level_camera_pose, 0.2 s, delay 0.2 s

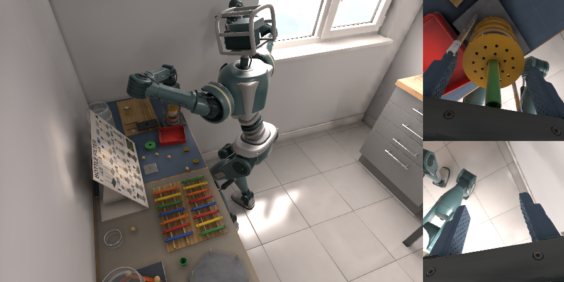R 101 639 1498, -17 98 -1, -8 0 100, 60. L -204 850 1172, 0 100 0, 53 0 85, 82. Base. Camera 979, 1 69 72, 100 -2 0
R525660624483598499492500600060 L449712543500600500553500585082 B500500500

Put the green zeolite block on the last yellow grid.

L449696541500600500556500583074
